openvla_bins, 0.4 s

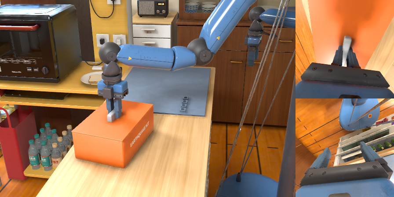R 518 -188 1778, 3 91 42, -42 39 -82, 94. L -118 53 1287, 3 91 42, 93 13 -34, 18. Base. Camera 707, -3 -91 -42

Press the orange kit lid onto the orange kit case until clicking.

128 128 128 128 128 128 255 128 128 128 128 128 128 78 128 128 128
